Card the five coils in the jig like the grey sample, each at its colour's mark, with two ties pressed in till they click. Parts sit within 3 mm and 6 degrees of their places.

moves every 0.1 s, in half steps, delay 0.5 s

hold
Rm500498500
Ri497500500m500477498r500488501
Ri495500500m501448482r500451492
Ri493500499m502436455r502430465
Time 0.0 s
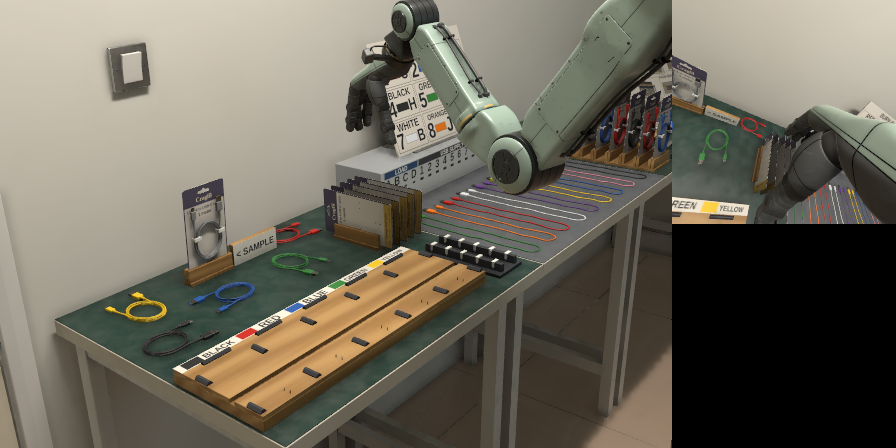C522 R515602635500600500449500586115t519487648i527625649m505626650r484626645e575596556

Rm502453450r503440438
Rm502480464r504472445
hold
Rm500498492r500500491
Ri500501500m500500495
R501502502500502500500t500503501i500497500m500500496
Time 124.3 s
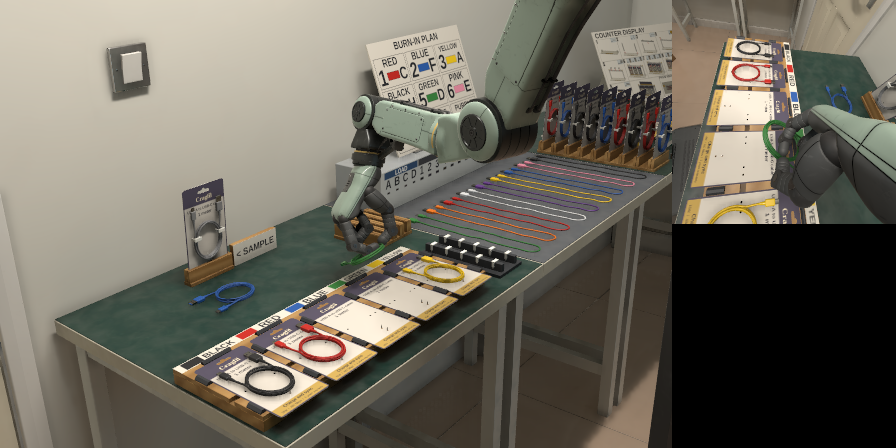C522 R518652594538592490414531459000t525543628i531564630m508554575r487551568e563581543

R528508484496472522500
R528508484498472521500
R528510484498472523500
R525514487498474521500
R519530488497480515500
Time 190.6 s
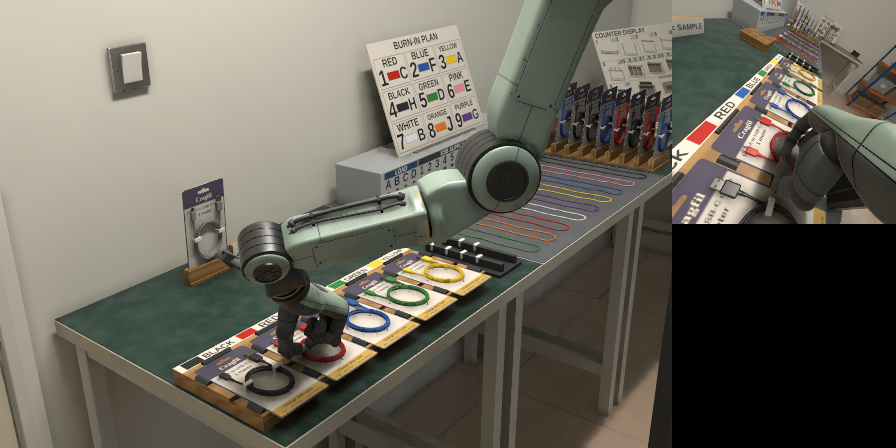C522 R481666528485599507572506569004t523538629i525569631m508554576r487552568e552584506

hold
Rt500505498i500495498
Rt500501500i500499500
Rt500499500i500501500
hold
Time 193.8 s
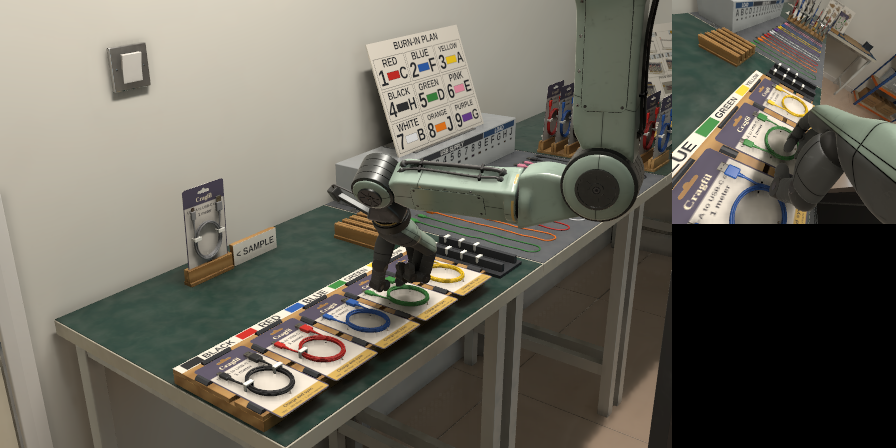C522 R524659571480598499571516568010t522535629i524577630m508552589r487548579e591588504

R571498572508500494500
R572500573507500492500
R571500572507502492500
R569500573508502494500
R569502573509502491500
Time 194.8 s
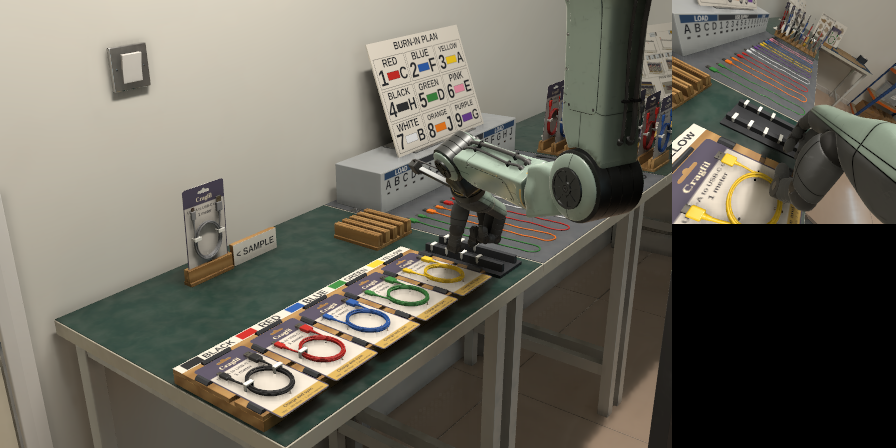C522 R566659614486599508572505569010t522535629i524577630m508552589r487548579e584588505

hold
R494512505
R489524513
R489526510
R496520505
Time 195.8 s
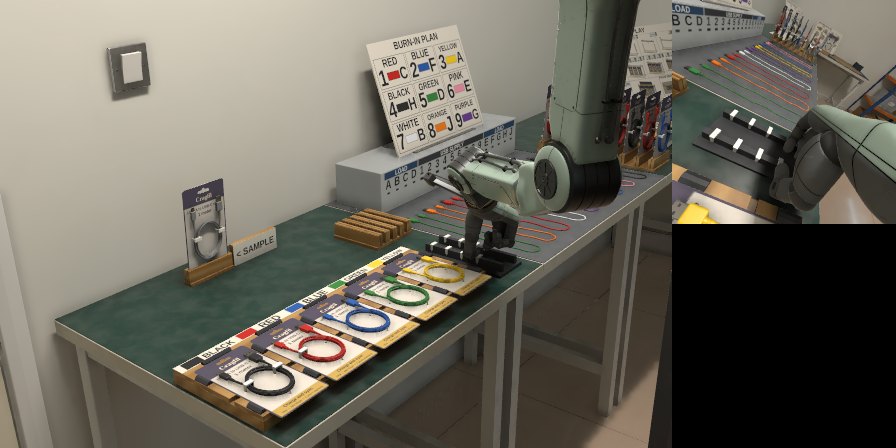C522 R570669622488599510572502569010t522535629i524577630m508552589r487548579e581588513

Rt500505500i500495500
hold
Ri501495500
Rt500497500i501495500
Ri501495500
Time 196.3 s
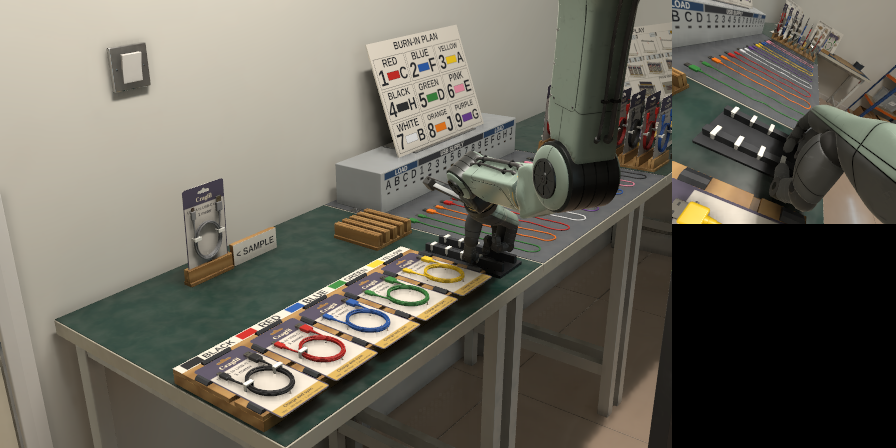C522 R570670622488599510572501569010t522535629i524577630m508552589r487548579e581588513

Ri500495500
Ri500495500
Rt500502499i500499499
Rt500505498i500497498m500500498r500500498
Rt500507497i501495496m500500496r500500496
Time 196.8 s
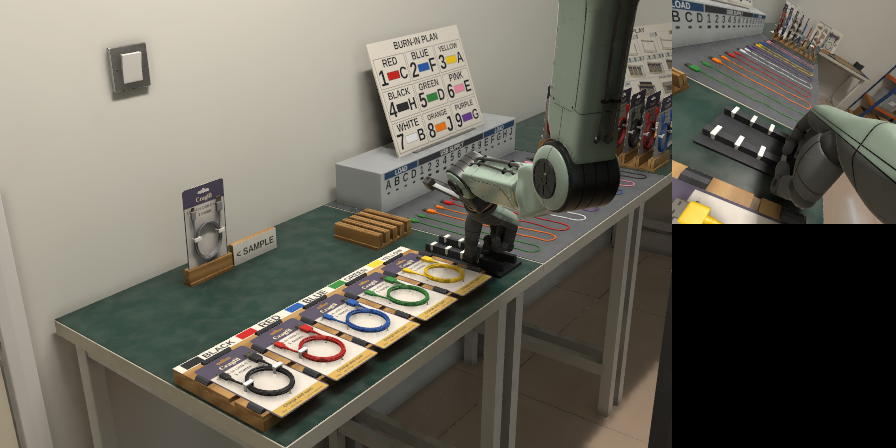C522 R570670622488599511572501569004t522537629i525570631m508552589r487548579e581588513

Rt500507497i501493496
Rt501508497i502491496m500500496r500500496
R500500500m500500496r500500497
Rm500500496r500500497
Rm500500496r500501497
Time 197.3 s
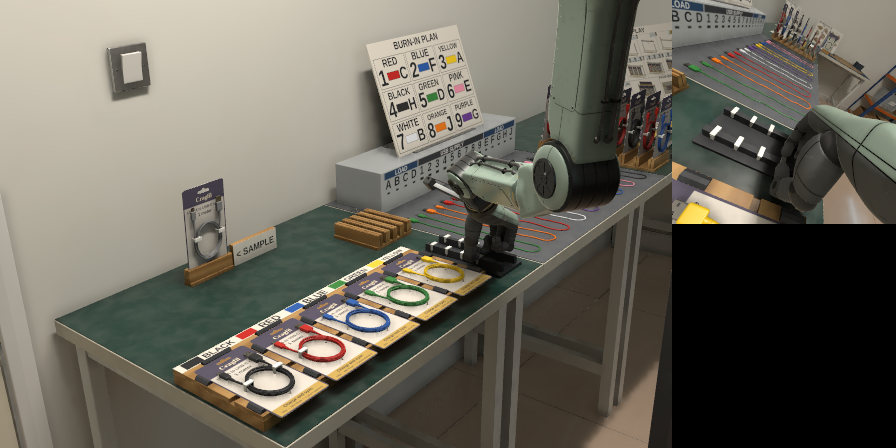C522 R570670622488599511572501569004t522537629i524568631m508552588r487548578e581588513

R500496500
R497470499m500500496r500501497
R492446493
R469454466496500502500m500501497r500501497
R445472441496500505500
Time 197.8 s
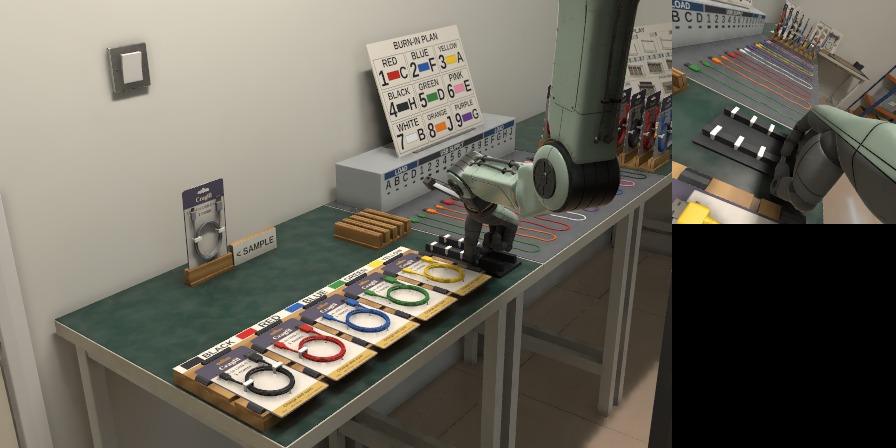C522 R570669622488599510572501569004t523537629i525568631m508552581r487549572e581588512

R431488427494500505500
R428498422492500506500m500501499r500501499
R426500421493498508500
R426500421495498507500
R426500421494500505500
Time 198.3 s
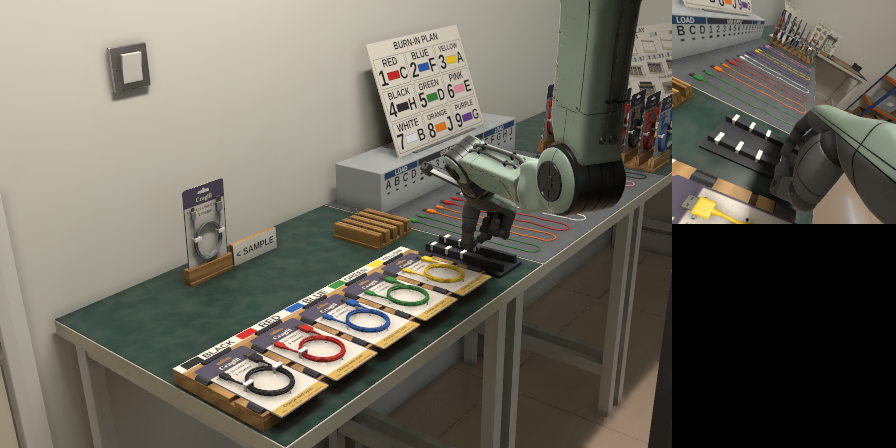C522 R565660617487599509572503569004t523537629i525567631m508553577r487550568e583588506

R425502419
R424500422495500503500
R424500422
R423500420
R425500419496498500500
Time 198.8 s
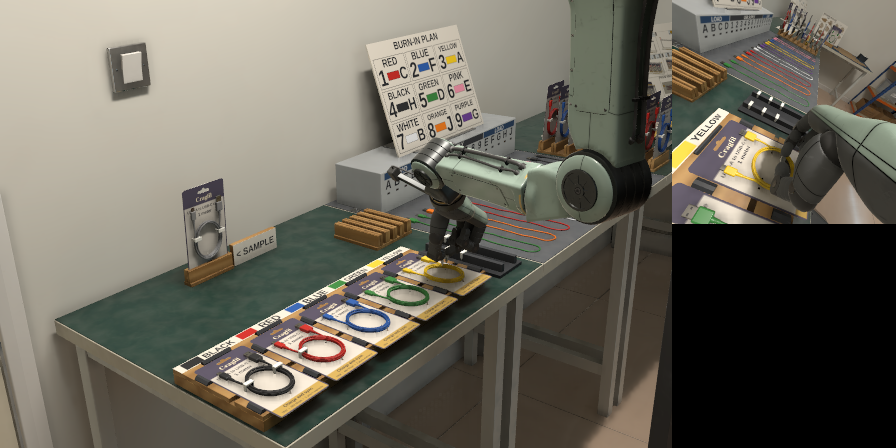C522 R543659593482598505572510569005t523537629i525567631m508554575r487551567e589588501

R425500419
R423500420497500499500
R423500420499500498500
R422500419501500497500
R424500418501498497500
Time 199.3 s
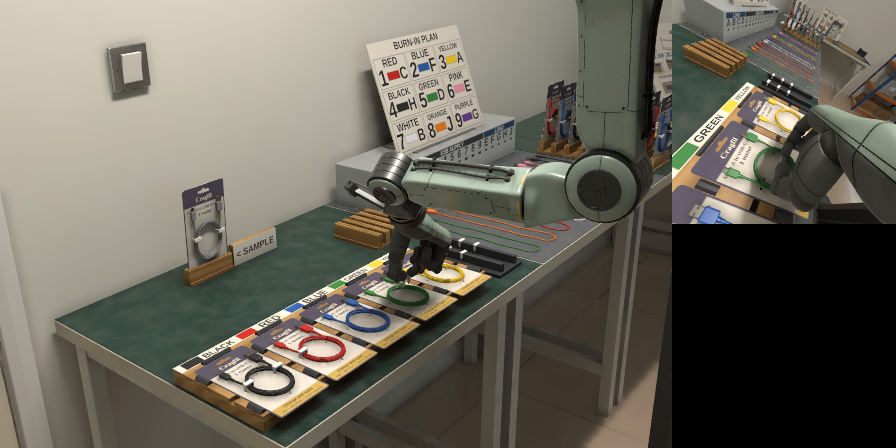C522 R522659571482598504572510568005t523537629i525567631m508554575r487551567e589588506

R427502423502498499500
R443516442
R465526462499500498500
R484520481
hold
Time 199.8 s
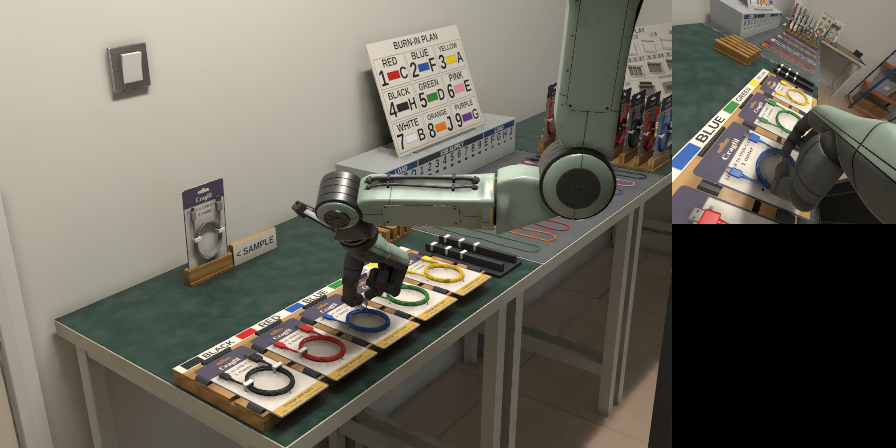C522 R503659551484599506572507569005t523537629i525567631m508554575r487551567e575588510

hold
hold
R497504504498500501500
R492510506
R494512505
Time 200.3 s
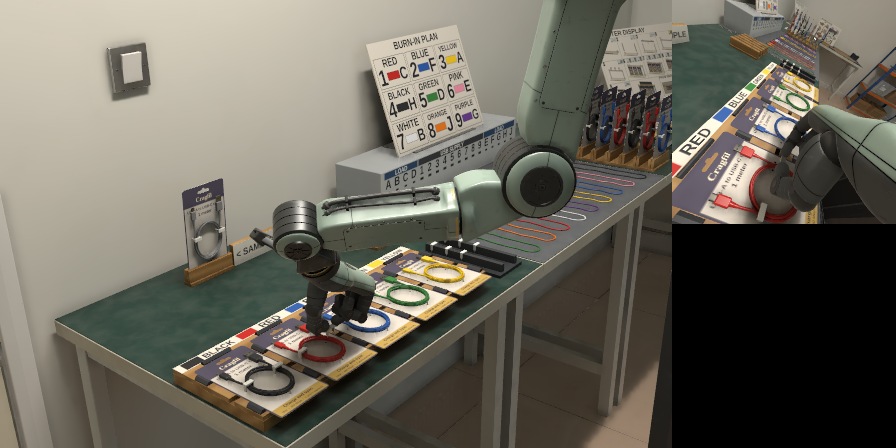C522 R492663539486599508572505569005t523537629i525567631m508554575r487551567e565587509

R498510501
R502508499
R500508500
hold
hold
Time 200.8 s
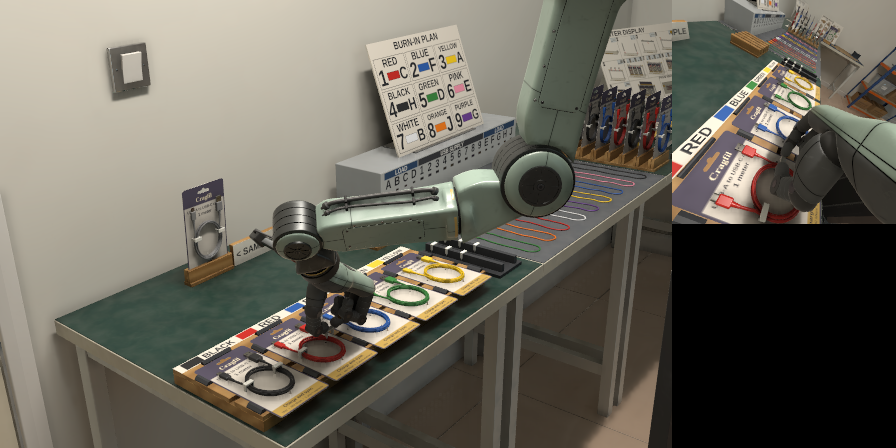C522 R492664540485599507572506569005t523537629i525567631m508554575r487551567e564587509

hold
R502504499
R502506499
hold
R500504500
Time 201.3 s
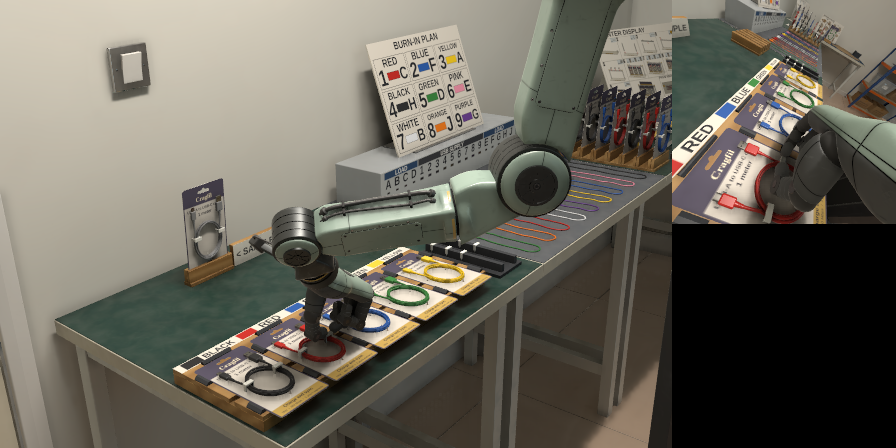C522 R491666540485599507572506569005t523537629i525567631m508554575r487551567e564587509

hold
hold
R500500500
hold
hold
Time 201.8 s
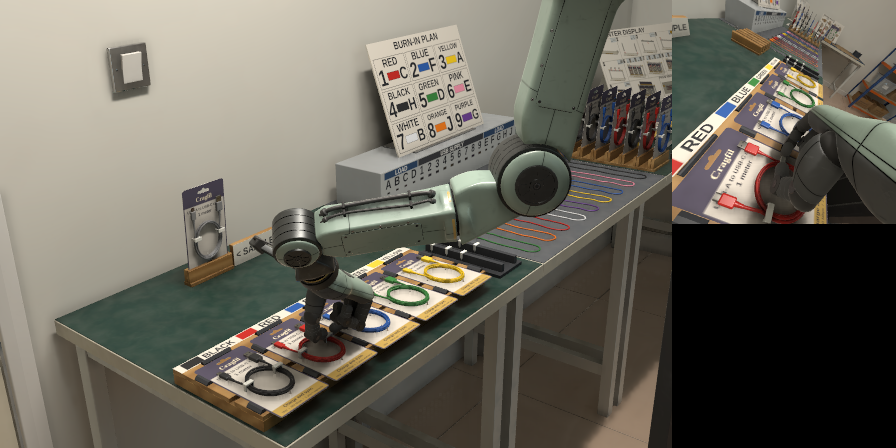C522 R492666540485599507572506569005t523537629i525568631m508554575r487551567e564587509

hold
Rt500505498i500495498
Rt500501500i500499500
Rt500499500i500501500
hold
Rt500498500i500502500
Rt500498500i500502500
Rt500496500i499506500m500499503r500499503
Ri499508499m500499507r500498507
Rt500499499m500501508r500497508
Rt500502499m500500507r500498508
Rt500503500m500500506r500499506
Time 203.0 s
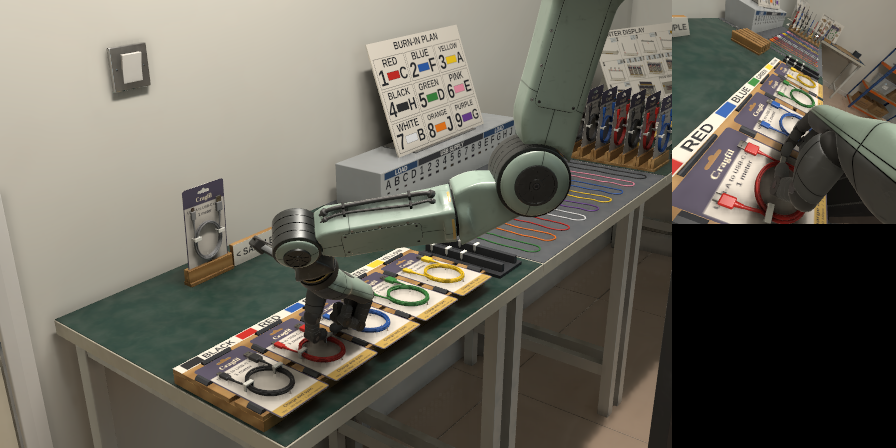C522 R492666540485599507572506569007t523535629i525569632m508554575r487551567e564587509

Rm500499505
R501490502m500499504
R506466508t500501500
R521456523
R544472551496500502500
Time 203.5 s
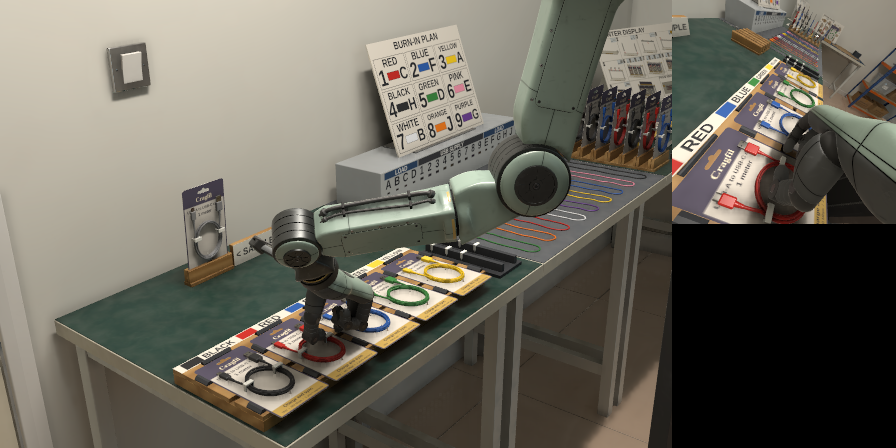C522 R492666540485599507572506569012t522534628i524577631m508553586r487548578e564587509

R564492577495500503500
R573498584497500504500
R573498584497500504500
R573500584497500504500
R573500584
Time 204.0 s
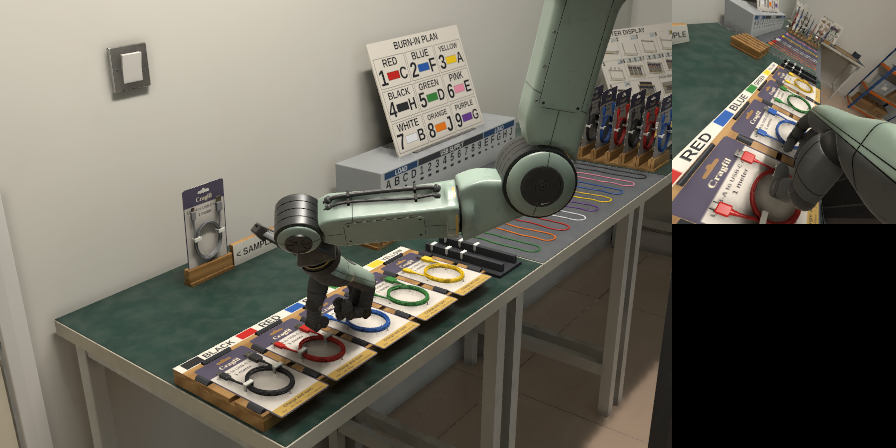C522 R496659546485599505572508569010t522535629i524577631m508552589r487548579e571588510

R572500582
R570500583503500501500
R570500583
R570498583
R572500582506502499500
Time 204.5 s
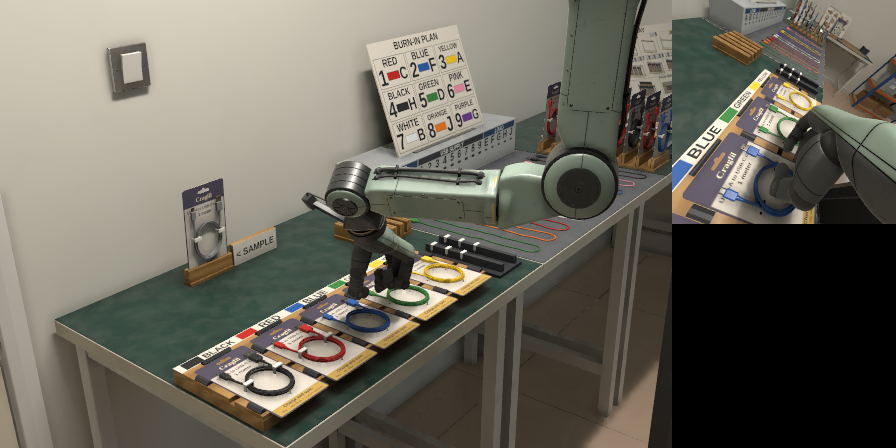C522 R516659569481598500571514569010t522535629i524577631m508552589r487548579e585588508

R572500582
R570498583505500497500
R570498583507500496500
R570500583509502495500
R572500582508502494500
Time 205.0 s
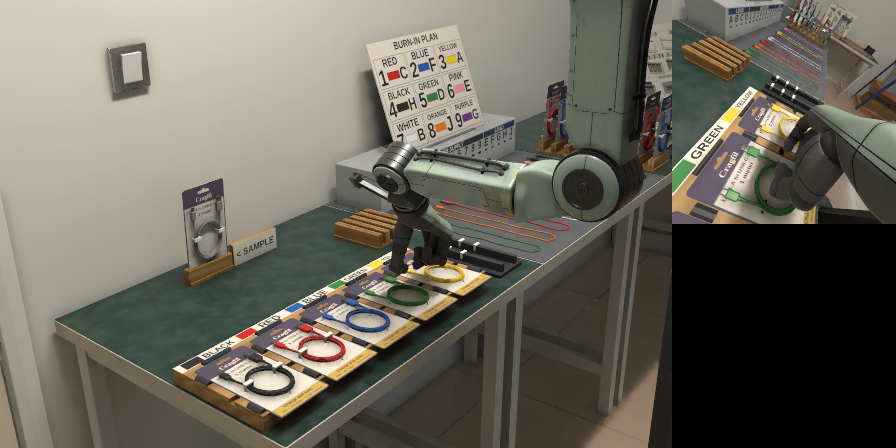C522 R536659592480598501571514569010t522535629i524577631m508552589r487548579e586588505

R570498583507502492500
R570498583507502492500
R570498583507502492500
R560508573508500494500
R541526549506500495500
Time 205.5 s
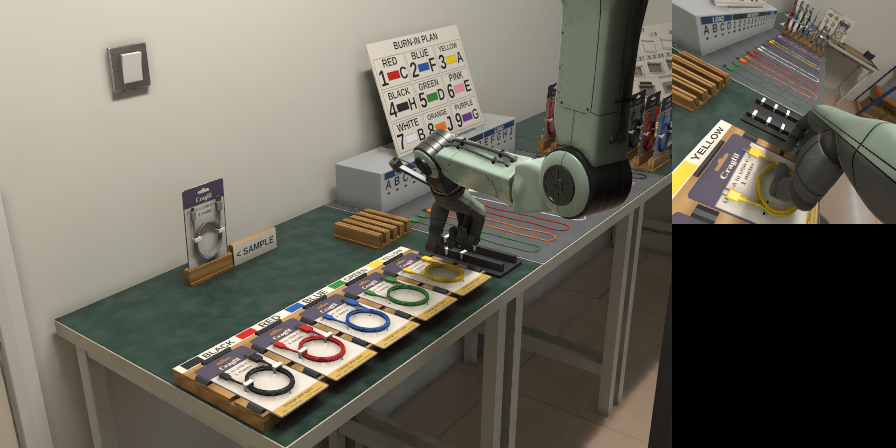C522 R553659613481598504571511569010t522535629i524577631m508552589r487548579e582589510

R522534525
R509520509
hold
hold
R500500500502500499500
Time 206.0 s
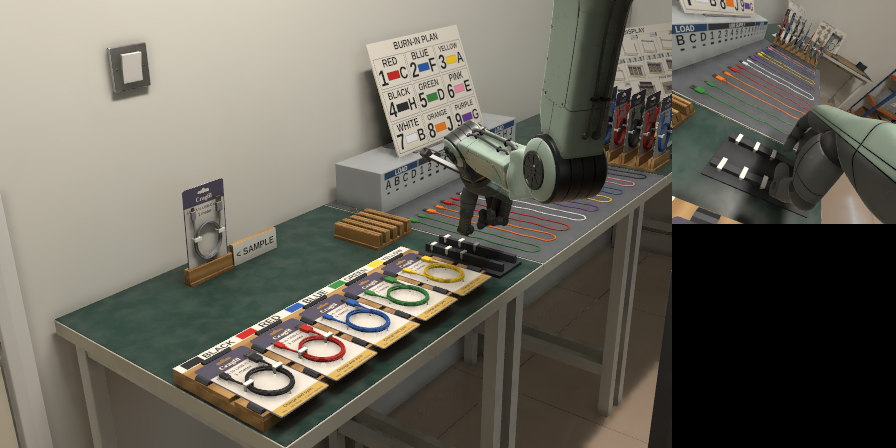C522 R572661635487599509572503569010t522535629i524577631m508552589r487548579e579588523

hold
hold
R492512506
R487524514
R491526509
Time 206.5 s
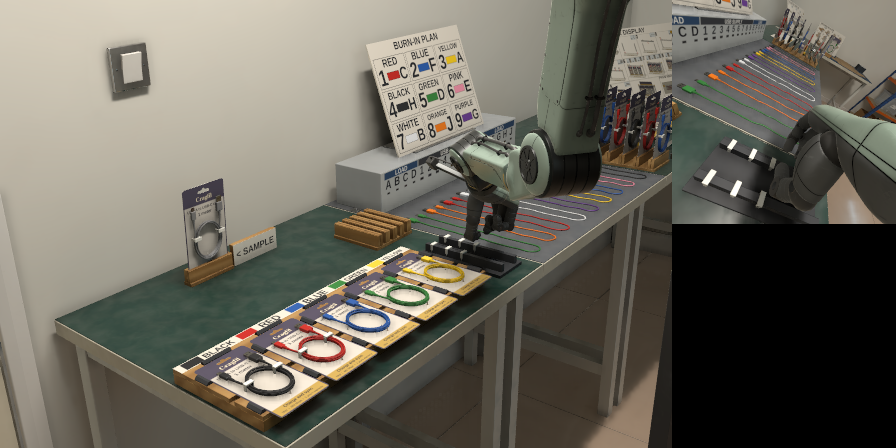C522 R573664636488599510572502569010t522535629i524577631m508552589r487548579e579587524

R497520504
R500512500
hold
hold
Rt500501500i500498500
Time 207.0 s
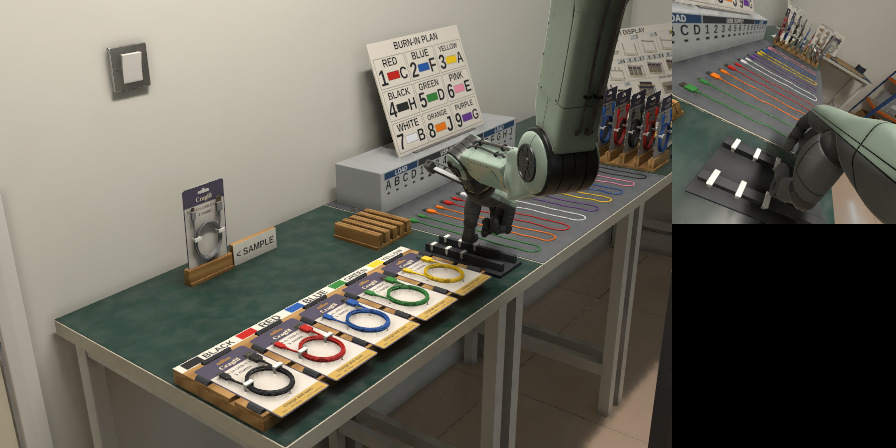C522 R571668638488599510572501569010t522535629i524577631m508552589r487548579e578587528

Rt500504500i500495500
hold
Rt500504500i500495500
Rt500498500i501495500
Ri501495500
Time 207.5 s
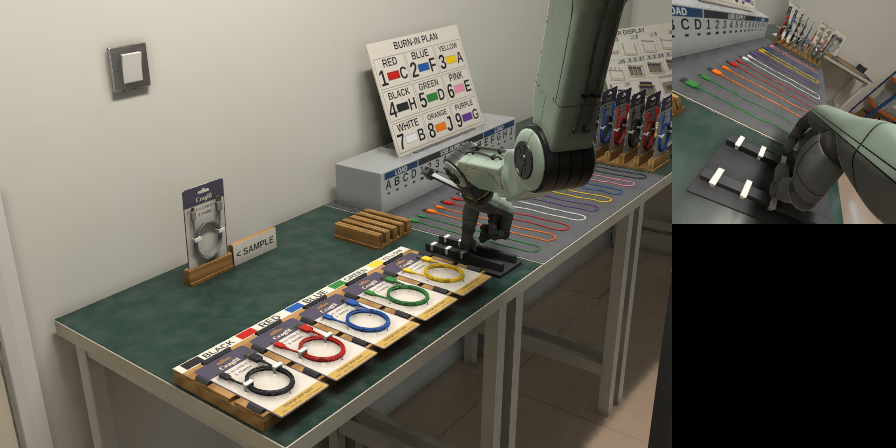C522 R571670638488599510572501569010t522535629i524577631m508552589r487548579e578587528

Ri501495500
R500500500t500502499i500498499
Rt500505498i500498498m500500497r500501497
Rt500506498i500498498m500499496r500500496
Rt500507498i501495498
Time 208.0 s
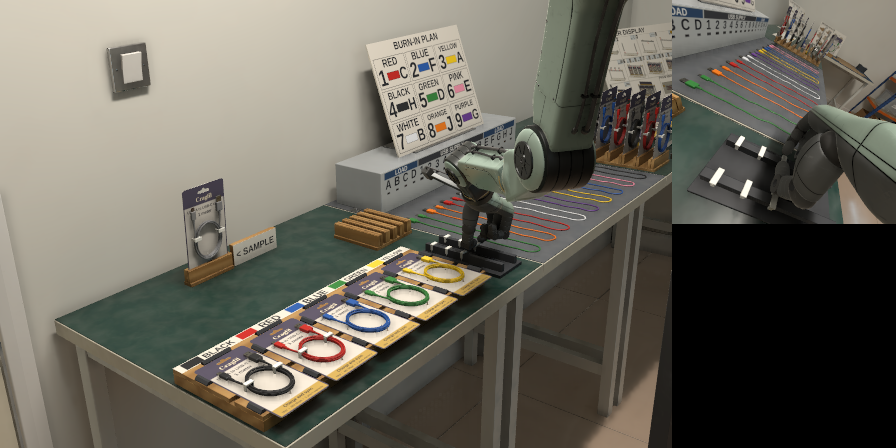C522 R571669638488599510572501569004t523538629i524570631m508552589r487548579e578587528

Ri501494497m500500496r500500497
R500496500t501507497i502493496m500500496r500500497
R499470498t501508497i501492496m500500496r500500497
R494446492t501509497i501491496m500500496r500501497
R473454465496500502500m500500496r500501497
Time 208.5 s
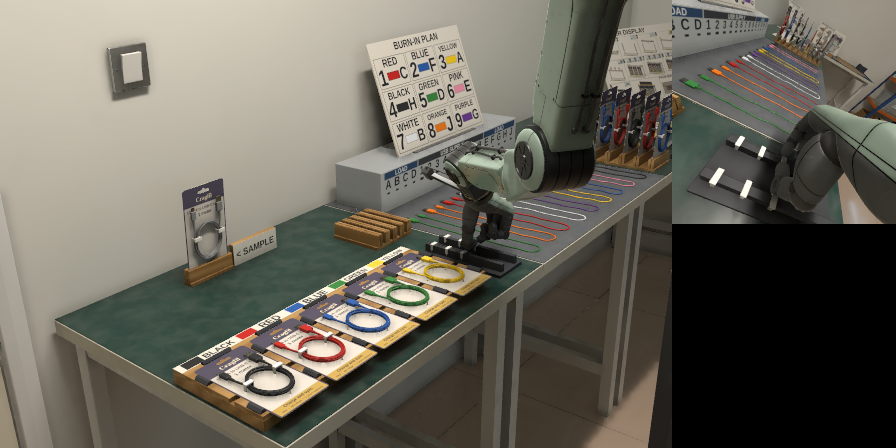C522 R571669638488599510572501569004t522538629i524569631m508552586r487548576e578587528

R452472437496500505500
R439488421496500505500t501509496m500501497r500501497
R433496418494498505500
R433500418494498505500
R435502417494500505500m500502499r500502499
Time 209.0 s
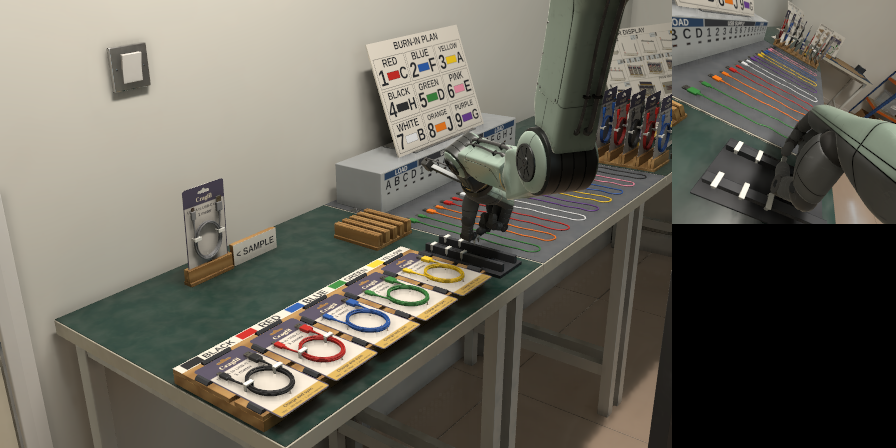C522 R569661634488599510572502569003t522538630i524568631m508552580r487549571e579587523

R434500415494500505500
R431500414
R431500414495500503500
R434500415
R435500417
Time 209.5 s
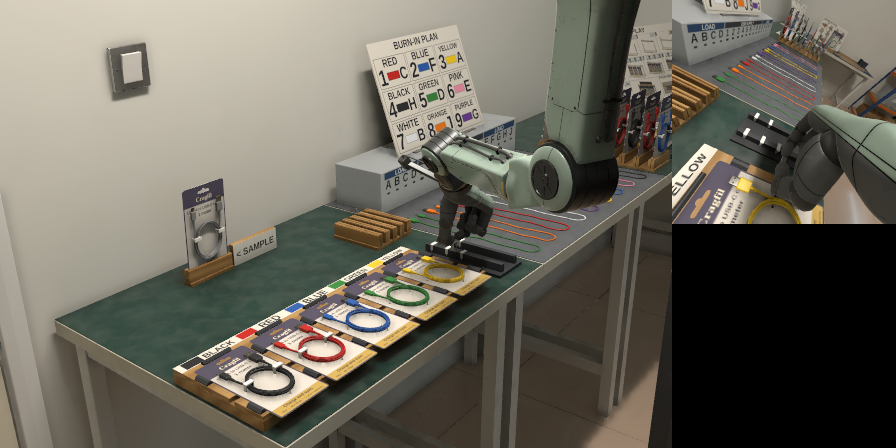C522 R551659612484598506572508569004t522538630i524568631m508553576r487551568e582589509

R432500416
R431500414
R431502414497498499500
R431502414499500498500
R431500414499500498500
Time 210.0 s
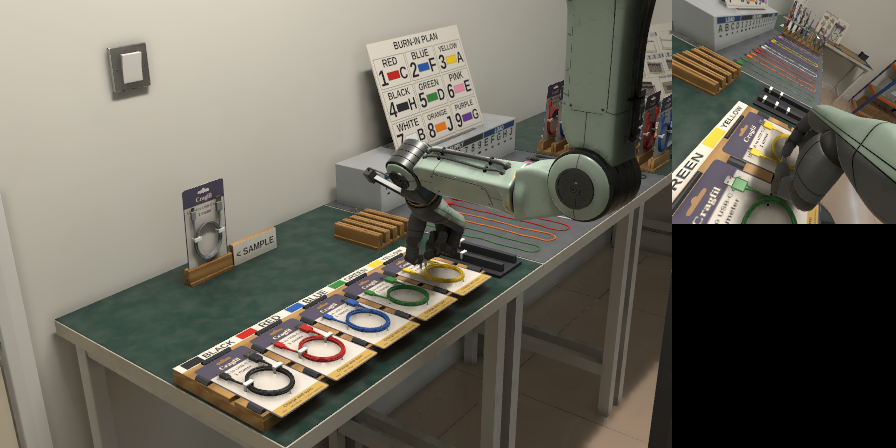C522 R534659590483598504572510568005t522538630i524568631m508554576r487552568e587588505

R432500416499500498500
R436502418502500499500
R449514436
R468526460
R484520481497498499500
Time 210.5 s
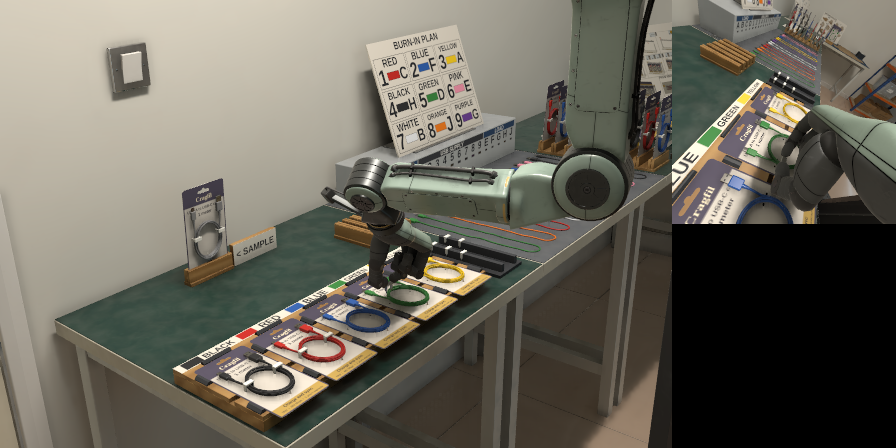C522 R515659567484599506572508569005t522538630i524568631m508554576r487552568e583589509

hold
R500500500498500501500
hold
hold
R496504505
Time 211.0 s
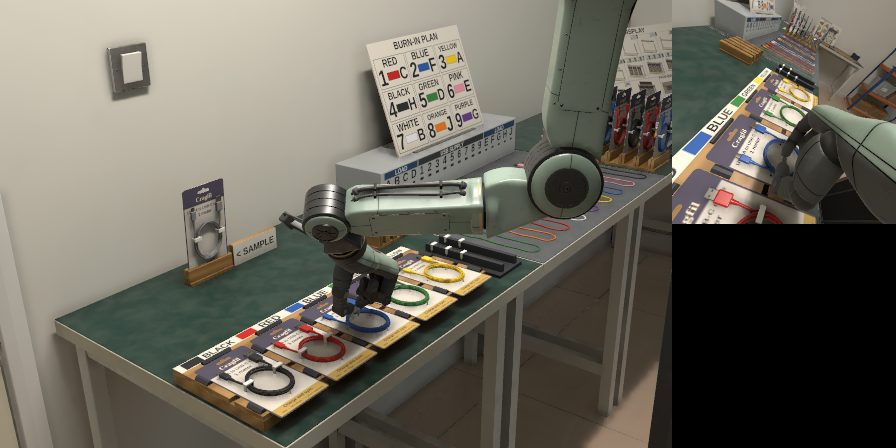C522 R502662550485599508572506569005t522538630i524568631m508554576r487552568e575588510

R493508508
R494510505
R498510501
R500510500
R500510500
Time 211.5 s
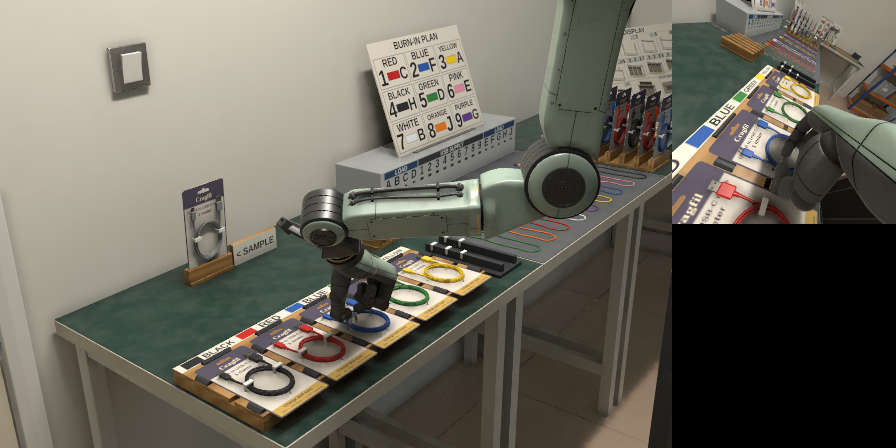C522 R502663550485599507572506569005t522538630i524568631m508554576r487552568e574588510

hold
hold
hold
R502504499
R502506499
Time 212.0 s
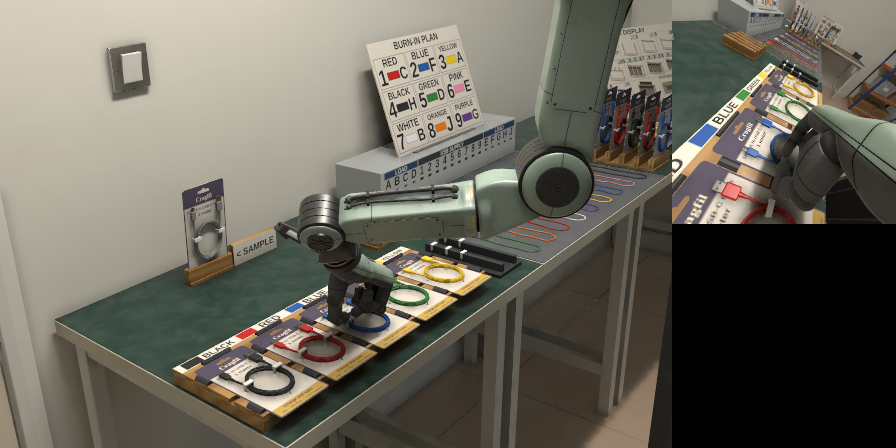C522 R501665551485599507572506569005t522538630i524568631m508554576r487552568e573588510

hold
R500504500
hold
hold
R500500500
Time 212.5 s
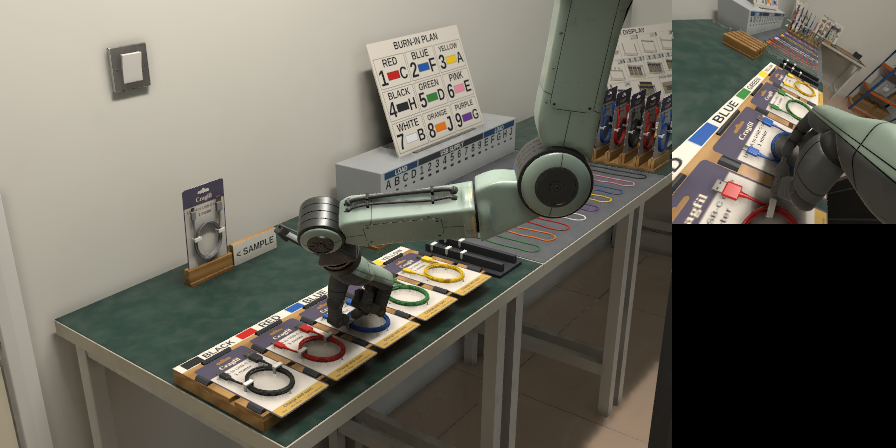C522 R501666551485599507572506569005t522537630i524568631m508554576r487552568e573588510

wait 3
Rt500506498i501495498
Rt500501500i500499500
Rt500499500i500501500
hold
Rt500498500i500502500
Rt500498500
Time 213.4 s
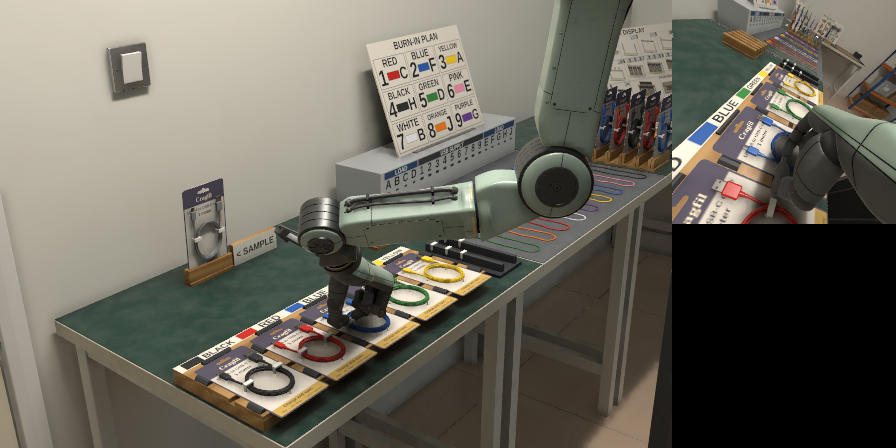C522 R501666551485599507572506569005t522538630i524568631m508554576r487552568e573588510

Rt500495500i499505500m500500501r500500501
Ri499507499m500499506r500498505
Rt500499499m500500507r500499506
Rt500502499m500500507r500499506
Rm499500506r500499506
Rt500502500m499499505r500498505
R501490502m500499505r500498504
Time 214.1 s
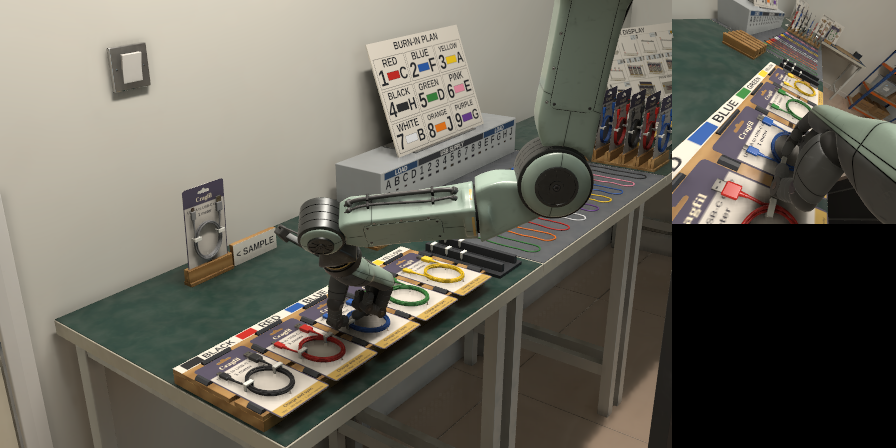C522 R501666551485599507572506569011t522534629i524572631m508554577r487552568e573588510

R505466506m500500502
R520456521m500500502
R544472550498500501500r500500501
R563490574496500502500
R569498581497500504500
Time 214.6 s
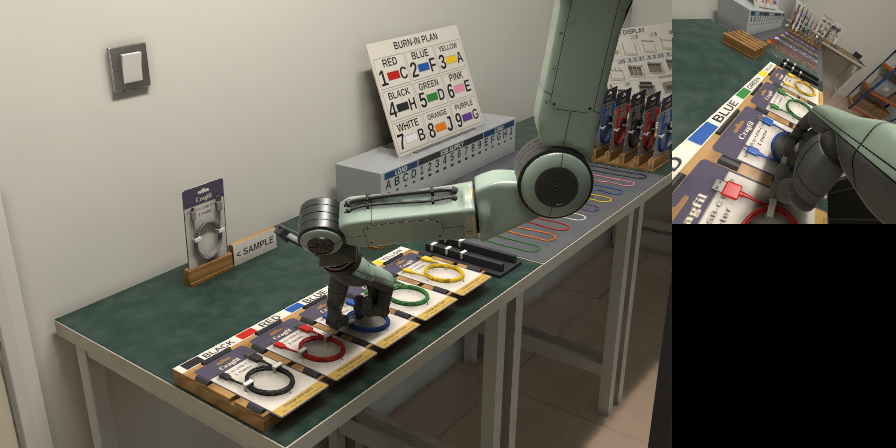C522 R501665551485599507572506569011t522535629i523577631m508553588r487549578e573588510

R569500581499500503500
R568500580
R568498580501500502500
R568500580
R568500580
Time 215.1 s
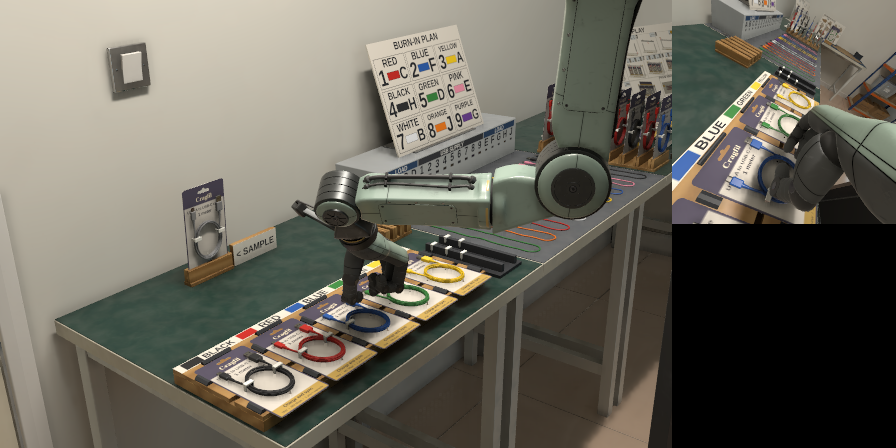C522 R511659563484599504572509569010t522536629i523577631m508553590r487548580e583589509

R569498581505500497500
R567498582507500496500
R566500581507502496500
R567500578507502496500
R568498580506500495500
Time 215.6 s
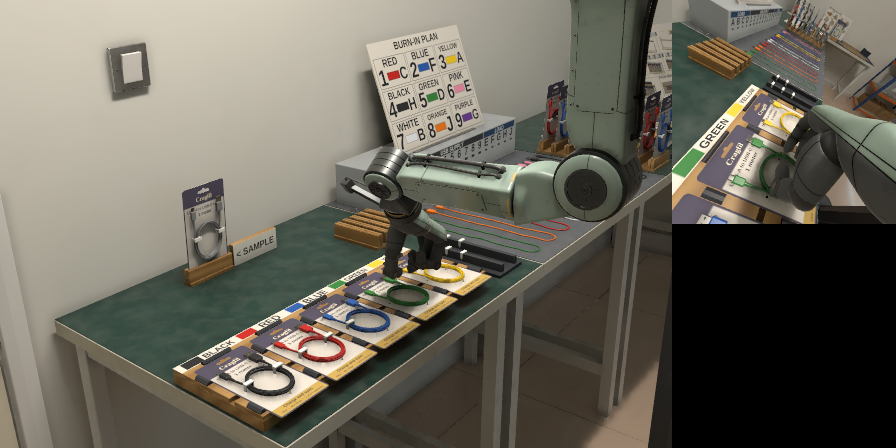C522 R532659588481598502571512569010t522536629i523577631m508553590r487548580e587588505

R566498581508500494500
R566500581508502494500
R558508569505502493500
R537526546506500495500
R519534524
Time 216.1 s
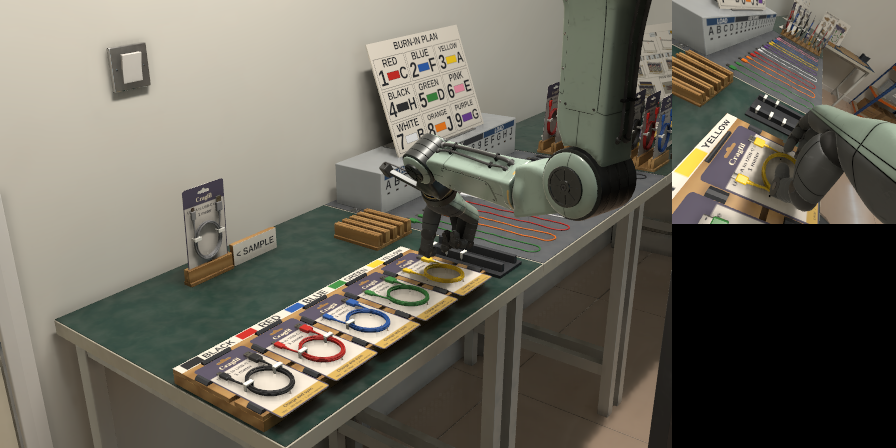C522 R549659608483598505572508569010t522536629i523577631m508553590r487548580e583589508

R506520508
R501504502
hold
hold
R493514508
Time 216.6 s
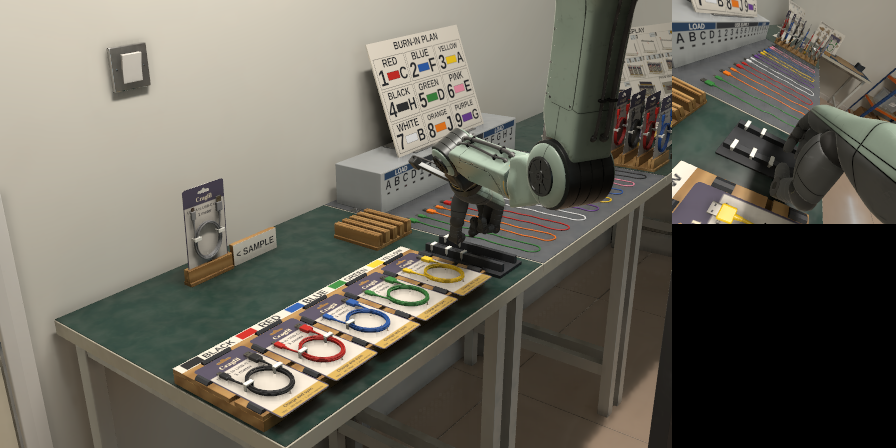C522 R564663625487599509572503570010t522536629i523577631m508553590r487548580e580588516

R489526513
R491526509
R496520505
R498510501
hold
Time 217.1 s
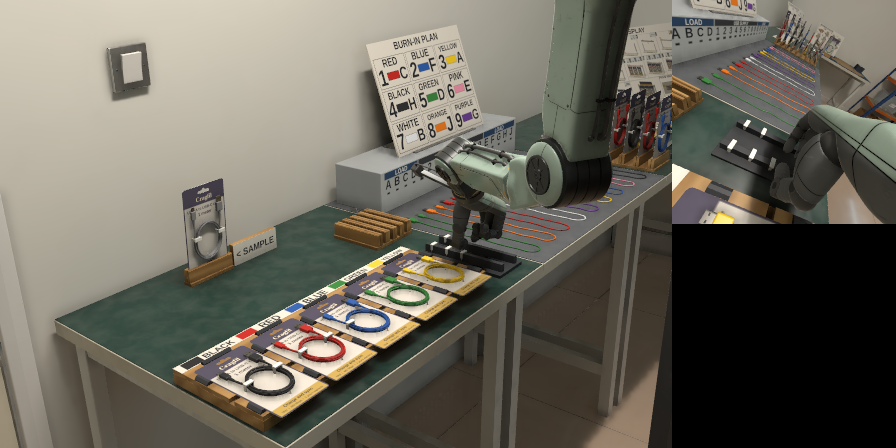C522 R564664626488599511572501569010t522536629i523577631m508553590r487548580e579588518

hold
hold
Rt500501500i500498500
Rt500504500i501495500
hold
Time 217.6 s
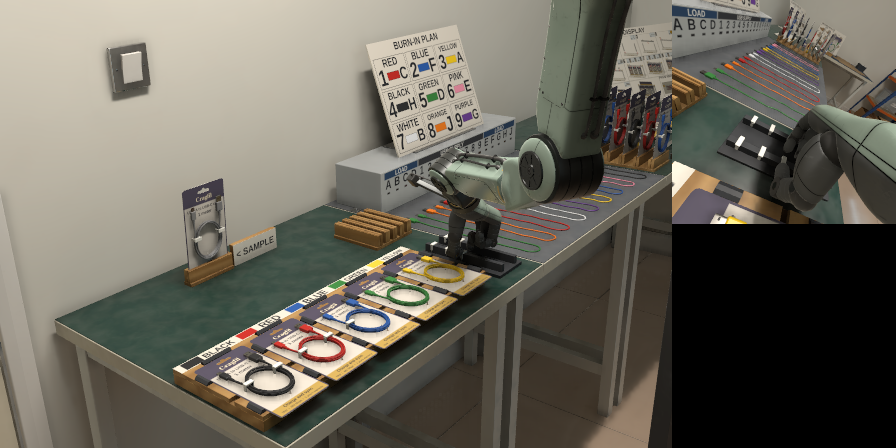C522 R563670628488599510572501569010t522536629i523577631m508553590r487548580e578588520

Ri501495500
Rt500497500i500495500
Ri500495500
Ri500495500
Rt500503499i500498499m500500499r500500499
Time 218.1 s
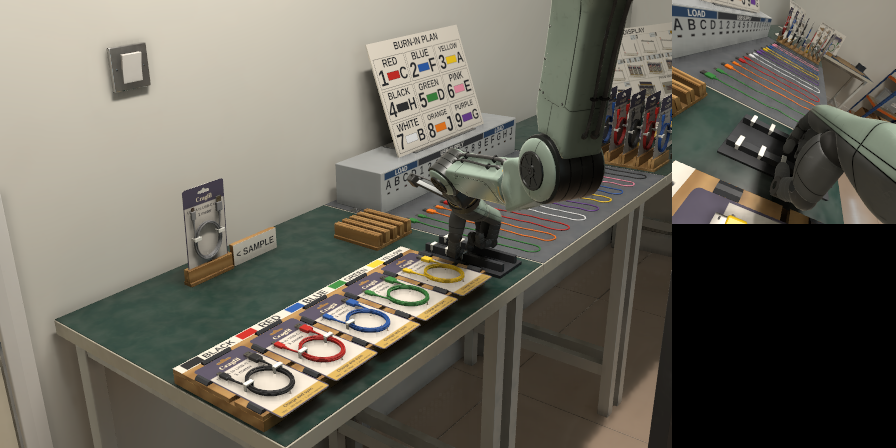C522 R563670628488599511572501569005t522539629i524573631m508553590r487548580e578588520

Rt501505498i501497498m500500497r500500497
Rt501505498m500500496r500500496
Rt500506498i501495497m500500496
Rt500506498i501494497m500500496r500500496
Rt500507498i501493497m500500496
